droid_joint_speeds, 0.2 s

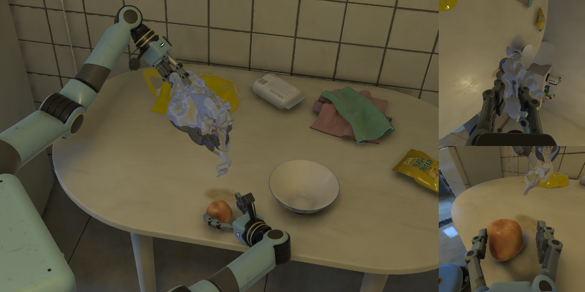R joints 54 -14 34 65 -79 86, 610 131 37, -4 96 -29, 100 4 -1, 88. L joints 72 33 50 67 -105 25, 667 400 258, 35 -68 -64, 30 -57 77, 6. Torso joints 321. Camera 15 -733 1234, 41 61 -68, 83 -55 1

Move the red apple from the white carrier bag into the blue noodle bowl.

[-0.17, -0.05, 0.29, -0.09, -0.05, 0.13, 0.30, 0.00, 0.00, -0.01, -0.01, 0.00, 0.00, 0.96, 0.000]
